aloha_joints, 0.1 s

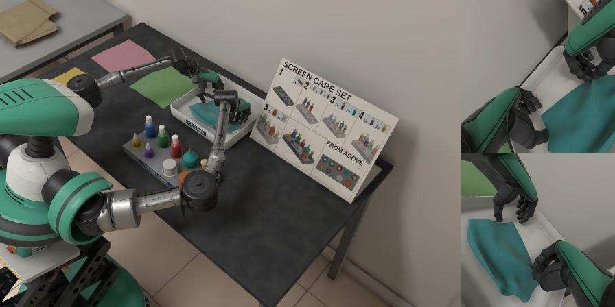R joints 119 47 -84 78 83 -65 18, 728 -222 27, -3 2 -100, 96 27 -2, 0, tips 15 44 122, 21 57 125, 4 55 124, -13 53 122, -28 55 109. L joints 120 -9 -82 25 82 -62 11, 774 -81 30, -2 -4 -100, -91 42 0, 44, tips 15 -18 124, 21 -76 125, 4 -76 125, -12 -77 122, -28 -79 109. Torso joints 60. Base. Camera -159 -912 1124, 52 41 -75, 62 -78 1
[2.095, -0.164, -1.427, 0.437, 1.427, -1.078, 0.199, 0.46, 0.015, -0.018, 0.124, 0.021, -0.076, 0.125, 0.004, -0.076, 0.125, -0.012, -0.077, 0.122, -0.028, -0.079, 0.109, 2.079, 0.812, -1.474, 1.360, 1.441, -1.135, 0.312, 0.00, 0.015, 0.044, 0.122, 0.021, 0.057, 0.125, 0.004, 0.055, 0.124, -0.013, 0.053, 0.122, -0.028, 0.055, 0.109, 0.060, 0.000, 0.000, 0.000]

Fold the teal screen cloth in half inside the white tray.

[2.095, -0.166, -1.426, 0.434, 1.427, -1.077, 0.198, 0.46, 0.015, -0.018, 0.124, 0.021, -0.076, 0.125, 0.004, -0.076, 0.125, -0.012, -0.077, 0.122, -0.028, -0.079, 0.109, 2.090, 0.807, -1.466, 1.353, 1.446, -1.151, 0.308, 0.00, 0.017, 0.057, 0.116, 0.020, 0.047, 0.121, 0.004, 0.053, 0.123, -0.013, 0.053, 0.122, -0.027, 0.054, 0.109, 0.060, 0.000, 0.000, 0.000]
